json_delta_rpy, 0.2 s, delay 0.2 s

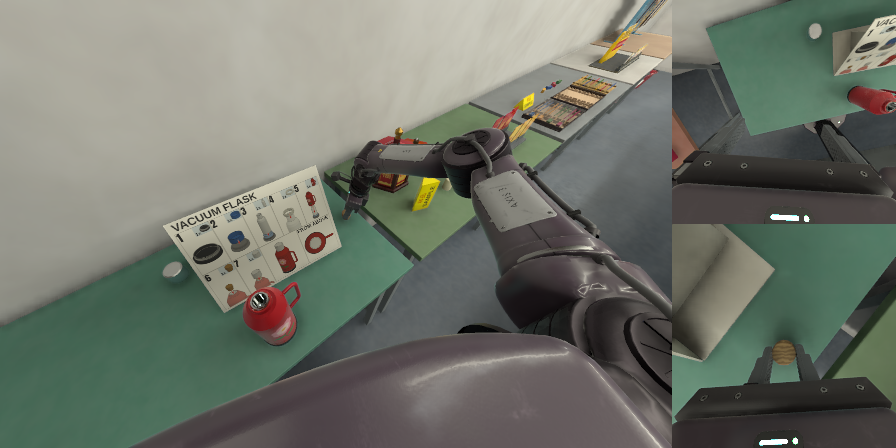R 643 -234 34, 13 23 -96, 87 -50 0, 31. L 339 474 470, 0 0 -100, 0 -100 0, 110. Base. Head -18 52. Camera 127 -22 678, 58 -19 -79, -31 -95 0

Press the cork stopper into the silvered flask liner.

{"right": {"position": {"x": -2.8, "y": 1.2, "z": 6.4}, "grip": 0.00}}
